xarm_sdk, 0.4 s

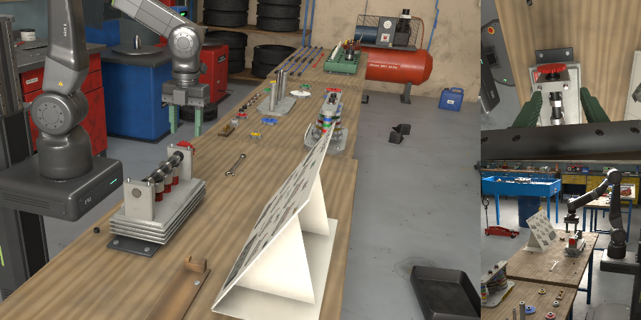R 422 15 1016, 1 0 -100, 100 1 1, 56. Base. Camera 840 -980 1400, -24 89 -40, 96 28 5
arm.set_servo_cartesian([422.2, 14.6, 1016.0, 179.7, 0.1, 90.3])
arm.set_gripper_position(429)
base.move(0.0, 0.0, 0.0)

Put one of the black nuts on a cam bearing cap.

arm.set_servo_cartesian([513.4, 35.7, 1008.4, 179.8, 2.3, 93.3])
arm.set_gripper_position(250)
base.move(0.1, 0.1, 0.0)
